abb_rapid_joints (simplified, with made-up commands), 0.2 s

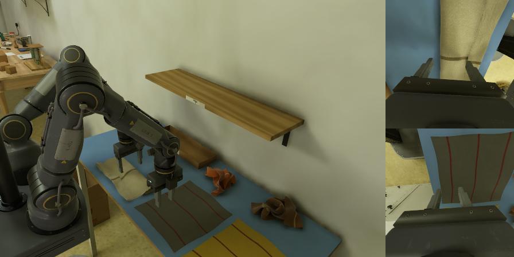R joints 8 12 -10 118 -24 46 -92, 359 -330 112, 0 0 -100, 100 0 0, 42. L joints -11 52 30 104 -56 53 -14, 407 -19 52, 6 0 -100, -100 0 -6, 82. Torso joints 523. Base. Camera -74 -911 784, 60 64 -48, 75 -66 6
T_ROB_R: MoveAbsJ [8.2,12.2,-9.6,117.8,-23.7,46.4,-91.6], v10, fine, tool0;
T_ROB_R: g_MoveTo 41.9;
T_ROB_L: MoveAbsJ [-11.1,52.0,29.5,104.1,-55.6,53.5,-13.8], v10, fine, tool0;
T_ROB_L: g_MoveTo 81.8;
Set_torso [523.1];
Set_base [0.0,0.0,0.0];

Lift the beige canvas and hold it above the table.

T_ROB_L: MoveAbsJ [-10.7,54.4,28.4,103.6,-56.4,51.9,-13.8], v100, fine, tool0;
T_ROB_L: g_MoveTo 78.9;
Set_base [0.0,0.1,0.0];
